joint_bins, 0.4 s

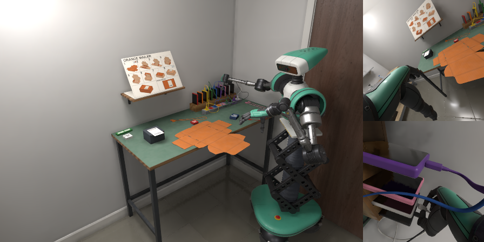R joints 41 65 -13 53 -9 -71 4, 366 -854 1030, -64 -63 -43, 69 -73 4, 2, tips 18 35 106, 19 59 107, 7 45 62, -10 43 56, -22 42 51. L joints 7 48 45 132 85 -96 -6, 370 342 1129, 24 -13 -96, -84 46 -27, 96, tips 15 12 123, 21 -106 124, 4 -106 125, -13 -107 122, -28 -104 102. Torso joints 273. Base. Camera 659 1635 1763, 7 -91 -42, -100 -6 -4

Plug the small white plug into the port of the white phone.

130 126 127 127 126 128 128 0 128 127 129 128 128 128 128 128 129 128 128 128 128 128 129 128 128 128 128 128 128 128 255 128 128 128 128 128 128 128 128 128 128 128 128 128 128 128 128 128 128 128
